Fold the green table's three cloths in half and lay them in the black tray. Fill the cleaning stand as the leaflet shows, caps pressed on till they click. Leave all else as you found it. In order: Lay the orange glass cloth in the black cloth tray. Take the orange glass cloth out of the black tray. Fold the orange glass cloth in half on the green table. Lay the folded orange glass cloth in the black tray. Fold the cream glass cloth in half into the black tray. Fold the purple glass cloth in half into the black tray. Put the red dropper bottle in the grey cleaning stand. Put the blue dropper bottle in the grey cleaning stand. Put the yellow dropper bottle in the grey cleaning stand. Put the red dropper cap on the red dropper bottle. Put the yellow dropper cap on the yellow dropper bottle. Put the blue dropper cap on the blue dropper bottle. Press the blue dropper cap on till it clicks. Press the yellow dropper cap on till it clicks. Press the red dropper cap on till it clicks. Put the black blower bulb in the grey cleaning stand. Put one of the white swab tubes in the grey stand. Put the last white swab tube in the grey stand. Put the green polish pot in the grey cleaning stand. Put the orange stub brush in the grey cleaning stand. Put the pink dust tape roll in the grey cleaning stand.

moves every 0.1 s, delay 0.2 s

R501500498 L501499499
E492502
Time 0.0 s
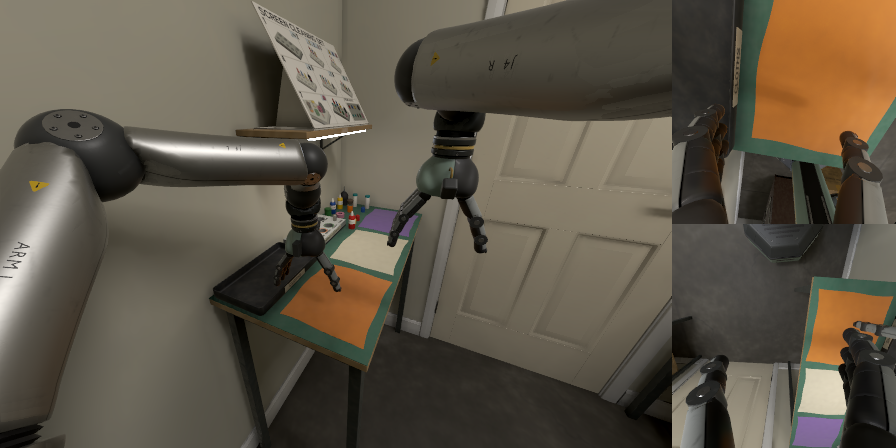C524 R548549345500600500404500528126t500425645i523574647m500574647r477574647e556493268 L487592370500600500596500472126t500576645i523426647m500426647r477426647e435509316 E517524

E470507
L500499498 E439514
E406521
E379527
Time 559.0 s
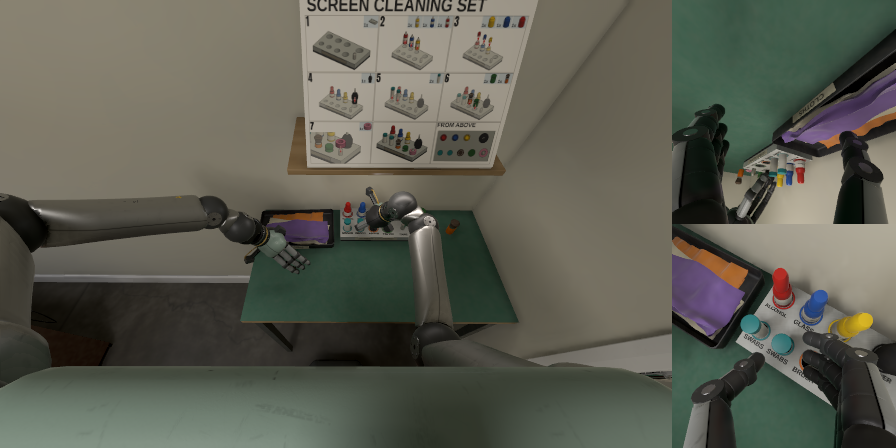C554 R531670375469586540581501559043t500468645i523530647m500529646r477530647e555630267 L467671348539589524447500585126t500575645i523426647m500426647r477426647e385566295 E500554

R528496494500508499500
R537497496501511499500
R543497499501513499500
R545498503501514499500
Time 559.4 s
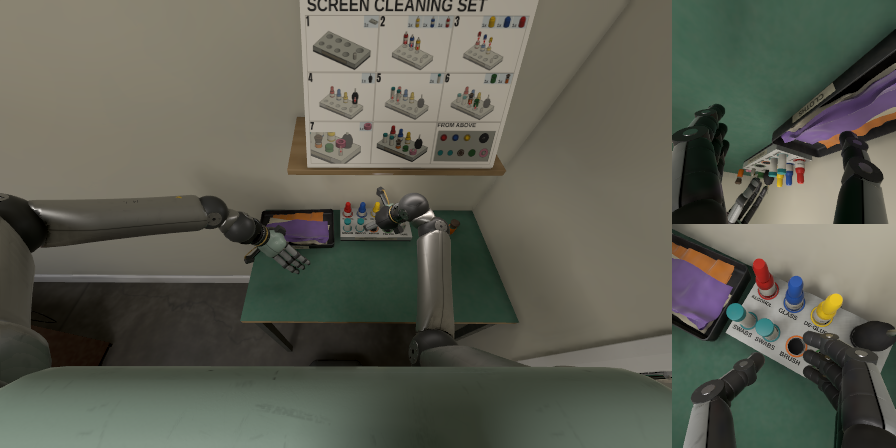C554 R541668373474587543586501552044t500468645i523530647m500530646r477530647e554631264 L467671348539589524447500585126t500575645i523426647m500426647r477426647e386566295 E500554

R546500507501514498500
R544500509502514498500
R543500511502513498500
R541501512501512499500
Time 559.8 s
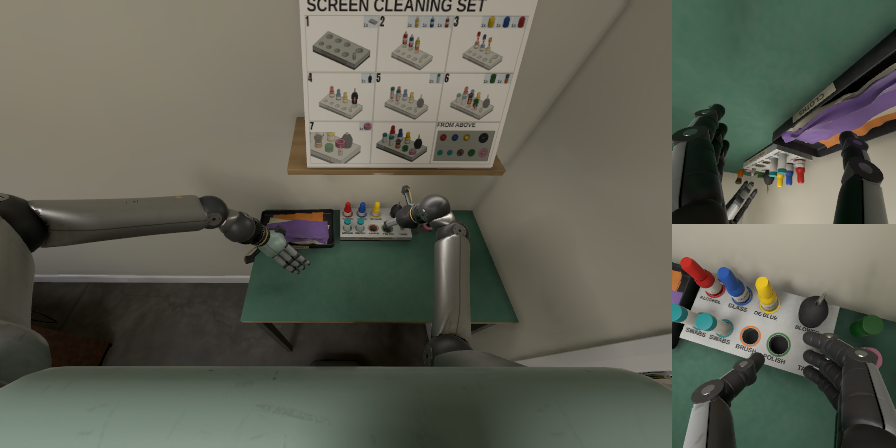C554 R560668376485586548594498533044t500468645i523530647m500530646r477530647e561632262 L467671348539589524447500585126t500575645i523426647m500426647r477426647e385566295 E500554

R538501517501510499500
R536504525501509498500
R531504527501507498500
R523504522500505499500
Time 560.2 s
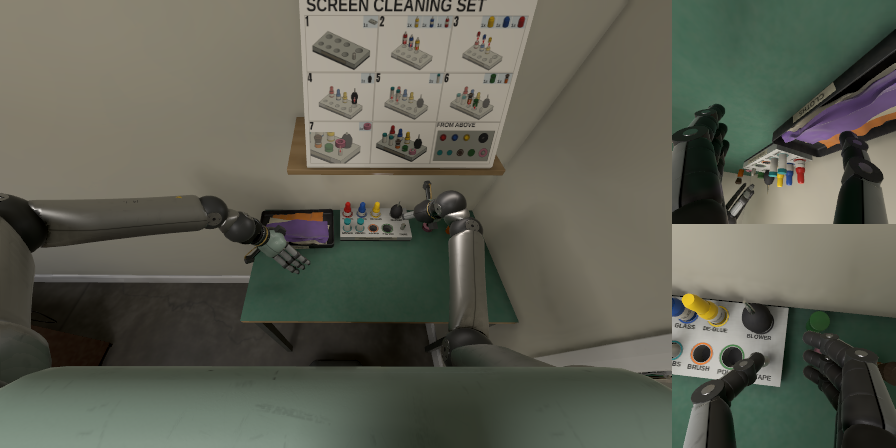C554 R578669383495586551599496516044t500468645i523530647m500530646r477530647e570631265 L467671348539589524447500585126t500575645i523426647m500426647r477426647e385566295 E500554

R513503514500503500500
R506504508501502500500
R503507505
R503511506500501499500
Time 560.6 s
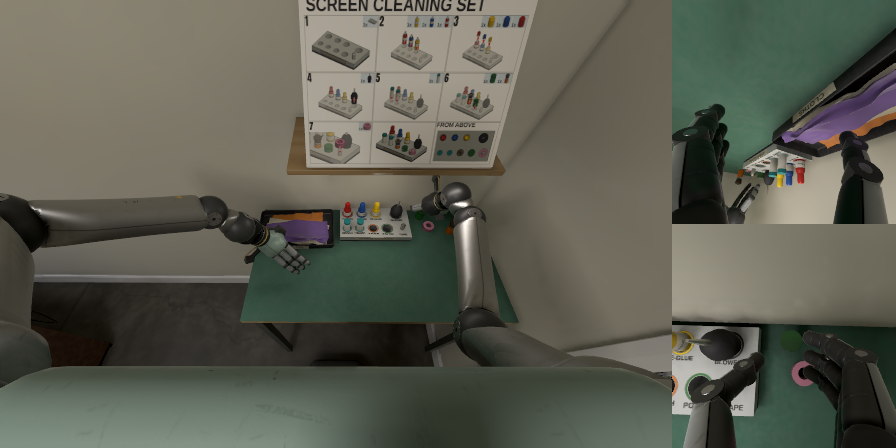C554 R587671392499586551599495509044t500468645i523530647m500530646r477530647e577626273 L467671348539589524447500585126t500575645i523426647m500426647r477426647e385566295 E500554

R504511508e509493511
R503509506499501500500
R503505503
hold
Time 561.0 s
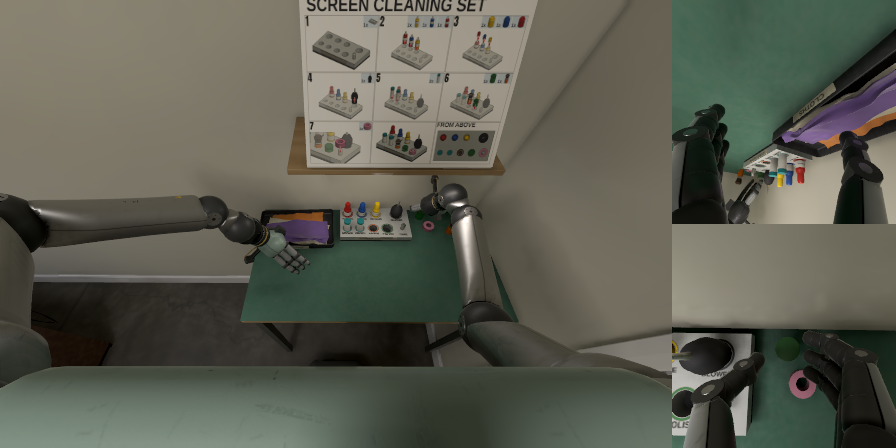C554 R588676396501586551600495508044t500468645i523530647m500530646r477530647e580625276 L467671348539589524447500585126t500575645i523426647m500426647r477426647e385566295 E500554

R500499498
hold
hold
hold
